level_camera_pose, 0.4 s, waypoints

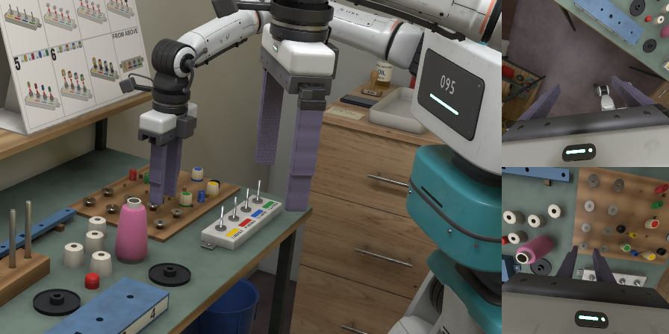R -98 618 1435, 0 100 1, 44 -1 90, 38. L 72 354 908, 0 100 0, -23 0 97, 128. Camera 696, 4 36 93, 99 -11 0
R476655609500600501544499590038 L518589477500600500477500597128

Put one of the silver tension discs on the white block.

R475661608499600500544500590038 L518588477500600500476500597128
